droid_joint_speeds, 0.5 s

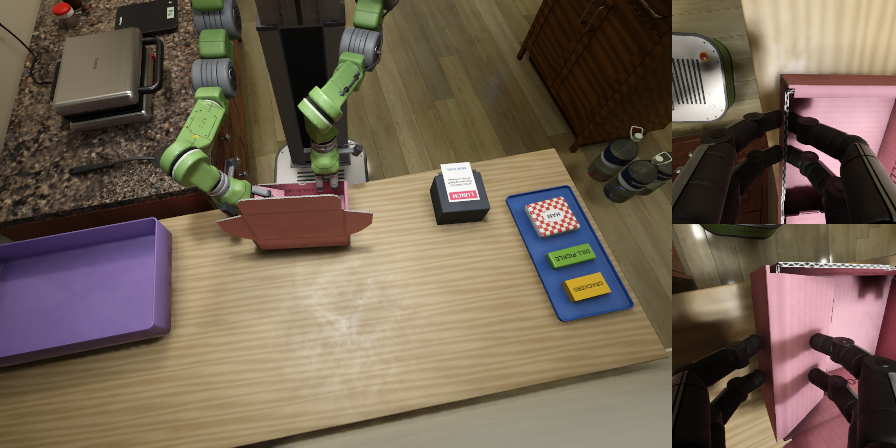R joints 1 -1 64 47 152 138 44, 543 -109 60, 0 39 -92, 0 92 39, 41, tips 19 -26 146, 18 31 147, -18 31 147, -18 -26 146. L joints -20 -26 80 59 127 136 -32, 464 66 57, 11 -1 -99, 99 0 11, 0, tips 18 5 145, 18 -7 146, -18 -7 145, -18 5 146. Torso joints 716. Base. Camera 987 108 897, -43 -3 -90, 3 100 -4

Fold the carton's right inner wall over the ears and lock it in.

[-0.22, 0.01, 0.05, -0.07, -0.45, -0.03, 0.09, 0.79, 0.000, 0.009, -0.001, 0.000, -0.011, -0.001, 0.000, -0.011, -0.001, 0.000, 0.011, -0.002, 0.00, 0.00, 0.00, 0.00, 0.00, 0.00, 0.00, 1.00, 0.000, 0.000, 0.000, 0.000, 0.000, 0.000, 0.000, 0.000, 0.000, 0.000, 0.000, 0.000, 0.000, 0.000, 0.000, 0.000]
